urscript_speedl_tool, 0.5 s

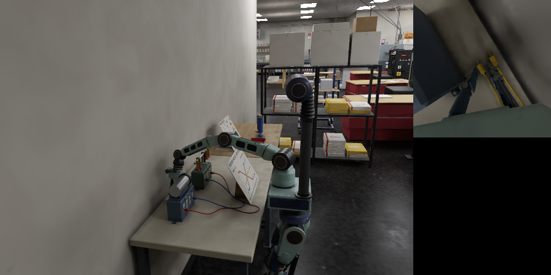R -255 931 1890, -19 93 -30, -84 1 54, 30. Base. Camera 1819, -1 27 96, 100 4 0

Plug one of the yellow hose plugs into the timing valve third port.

speedl(in_tool([-0.003, 0.001, 0.008, 0.00, 0.00, 0.00]), a=5)
rq_move(255)
set_base([0.000, 0.000, 0.000])
